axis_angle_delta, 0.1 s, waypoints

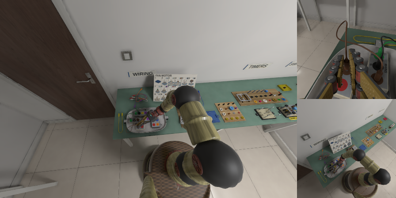R 345 269 75, -35 81 -47, 92 40 1, 10. Base. Camera 48 191 932, 56 -2 -83, -3 -100 0

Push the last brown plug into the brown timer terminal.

position: 0.0 0.0 -1.6; rotation: -0.70 -0.05 0.71 0.5; gripper: 0.1
base: 0.0 0.1 0.0
